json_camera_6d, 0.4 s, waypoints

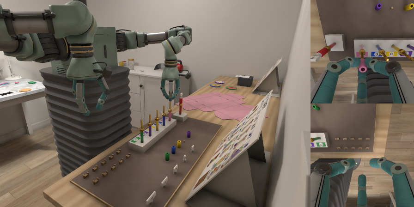R -196 12 582, 1 94 35, -89 16 -43, 35, tips 0 -26 146, 22 13 146, -23 13 146. L 74 -31 957, 1 94 33, -4 33 -94, 10, tips 0 14 146, 11 -6 146, -11 -7 145. Base. Camera 1274, 0 -94 -35
{"right": {"position": [-0.196, 0.012, 0.582], "rotation": [0.456, 0.306, -0.836, -0.890, 0.164, -0.425], "gripper": 0.035, "thumb": [0.000, -0.026, 0.146], "index": [0.022, 0.013, 0.146], "middle": [-0.023, 0.013, 0.146]}, "left": {"position": [0.074, -0.031, 0.957], "rotation": [0.999, 0.007, -0.045, -0.044, 0.334, -0.941], "gripper": 0.010, "thumb": [0.000, 0.014, 0.146], "index": [0.011, -0.006, 0.146], "middle": [-0.011, -0.007, 0.145]}, "base": [0.000, 0.000, 0.000]}

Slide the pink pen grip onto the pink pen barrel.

{"right": {"position": [-0.196, 0.012, 0.582], "rotation": [0.463, 0.312, -0.830, -0.886, 0.171, -0.430], "gripper": 0.035, "thumb": [0.000, -0.025, 0.146], "index": [0.022, 0.013, 0.146], "middle": [-0.022, 0.012, 0.147]}, "left": {"position": [0.074, -0.013, 0.964], "rotation": [0.999, 0.018, -0.049, -0.052, 0.357, -0.933], "gripper": 0.000, "thumb": [0.000, 0.001, 0.140], "index": [-0.003, 0.004, 0.137], "middle": [0.003, 0.001, 0.137]}, "base": [0.000, -0.001, 0.000]}
